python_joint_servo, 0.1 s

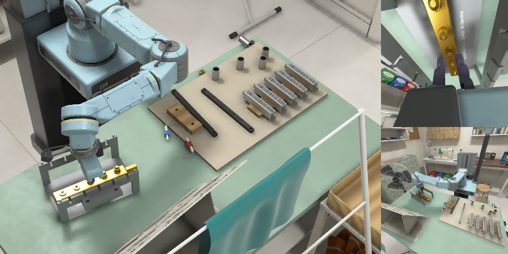R joints -4 81 -97 89 41 120 159, 520 -329 66, 0 0 -100, 96 -27 0, 20. Torso joints 517. Camera 1408 -803 1369, -48 45 -75, 66 75 3
arm.servo_j([-0.067, 1.418, -1.689, 1.558, 0.711, 2.086, 2.772])
arm.gripper.move(0.020)
torso.move(0.517)

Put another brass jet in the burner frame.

arm.servo_j([-0.084, 1.334, -1.697, 1.547, 0.620, 2.100, 2.753])
